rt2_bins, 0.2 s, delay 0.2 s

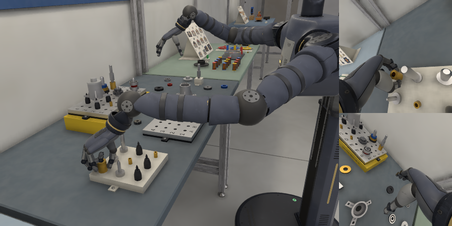R 610 -300 221, 0 0 -100, 100 0 0, 96, tips 15 -12 123, 21 106 124, 4 106 125, -13 107 122, -28 104 102. L 730 445 41, 0 0 -100, -97 -25 0, 23, tips 15 -28 123, 23 -66 124, 6 -66 124, -10 -40 64, -22 -39 58. Base. Camera 425 1098 504, 13 -91 -40, -99 -12 -4

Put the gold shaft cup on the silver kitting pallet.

0 128 128 128 128 128 128 0 128 128 128 128 128 128 128 128 128 128 128 128 128 128 128 128 128 128 128 128 128 239 128 122 126 128 131 127 128 131 127 128 128 126 128 128 127 128 128 128
